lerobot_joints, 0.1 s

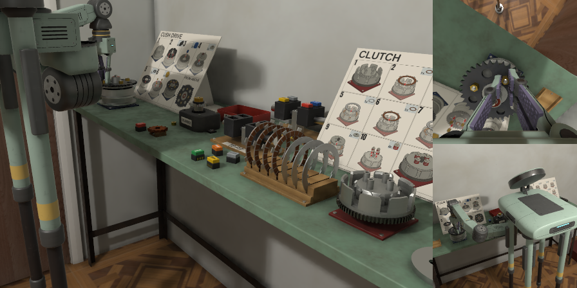R joints -108 102 74 94 77 104 161, 485 443 107, 0 0 -100, -50 87 0, 13. Torso joints 591. Base. Camera -90 -1032 356, 57 76 -31, 81 -59 1
{"j1.pos": -107.9, "j2.pos": 102.0, "j3.pos": 74.2, "j4.pos": 93.5, "j5.pos": 76.6, "j6.pos": 104.5, "j7.pos": 161.1, "grip.pos": 11, "t1.pos": 591.1, "forward.pos": 0.0, "left.pos": 0.0, "turn_left.pos": 0.0}

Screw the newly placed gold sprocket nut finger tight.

{"j1.pos": -107.7, "j2.pos": 101.7, "j3.pos": 74.1, "j4.pos": 93.6, "j5.pos": 76.9, "j6.pos": 104.7, "j7.pos": 164.3, "grip.pos": 0, "t1.pos": 591.1, "forward.pos": 0.0, "left.pos": 0.0, "turn_left.pos": 0.0}
